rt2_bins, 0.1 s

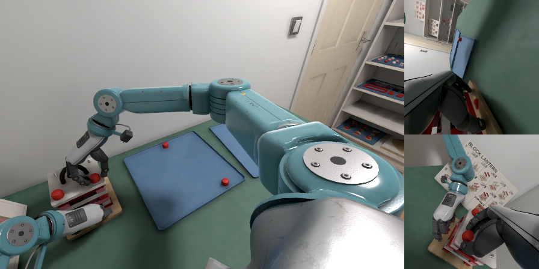R 558 -228 143, -1 -1 -100, 48 88 -1, 28, tips 16 26 124, 24 68 125, 7 69 125. L 540 -167 23, 46 -22 -86, 40 92 -2, 46, tips 10 -5 123, 13 -89 125, 6 -43 73. Base. Head -59 37. Camera 118 -74 560, 41 -68 -60, -86 -52 0

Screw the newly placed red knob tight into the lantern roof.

0 128 128 128 128 129 168 192 128 131 128 128 127 128 128 126 128 128 128 128 128 128 128 134 128 128 128 128 128 128 128 128 128 128 128 128 128 128
